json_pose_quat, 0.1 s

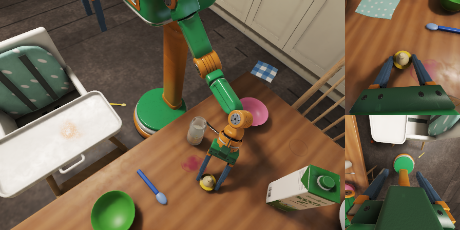R 274 52 287, 0 0 -100, 0 -100 0, 80. L 248 599 19, 60 28 -75, 42 -91 1, 52. Camera 445 625 690, -33 -37 -87, -79 61 4
{"right": {"position": [0.274, 0.052, 0.287], "rotation": [0.001, 1.000, 0.000, -0.001], "gripper": 0.080}, "left": {"position": [0.248, 0.599, 0.019], "rotation": [0.074, -0.912, -0.205, -0.348], "gripper": 0.052}}

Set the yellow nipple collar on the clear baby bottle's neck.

{"right": {"rotation": [0.000, 1.000, 0.000, 0.000]}, "left": {"position": [0.244, 0.597, 0.030], "rotation": [0.073, -0.913, -0.203, -0.348], "gripper": 0.042}}
